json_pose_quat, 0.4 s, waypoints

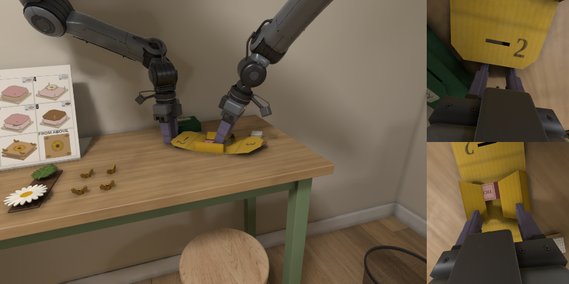R 386 -122 38, -1 42 -91, 100 3 0, 63. L 372 63 16, 1 0 -100, -100 -2 -1, 35. Base. Camera -285 -368 310, 85 36 -38, 37 -93 -6
{"right": {"position": [0.386, -0.122, 0.038], "rotation": [0.154, -0.681, -0.700, -0.152], "gripper": 0.063}, "left": {"position": [0.372, 0.063, 0.016], "rotation": [0.002, -0.715, 0.699, -0.002], "gripper": 0.035}, "base": [0.000, 0.000, 0.000]}

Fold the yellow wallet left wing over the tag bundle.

{"right": {"position": [0.387, -0.122, 0.036], "rotation": [0.137, -0.677, -0.703, -0.166], "gripper": 0.074}, "left": {"rotation": [-0.002, -0.716, 0.698, -0.003]}, "base": [0.000, 0.000, -0.001]}
